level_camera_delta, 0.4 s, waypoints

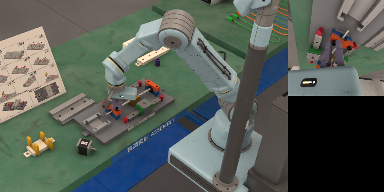R -57 1138 1326, 0 100 0, -99 0 11, 10. Base. Camera 1217, 3 63 77, 100 -4 0

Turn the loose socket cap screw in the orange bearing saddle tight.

R501502503499595499490 B500500500
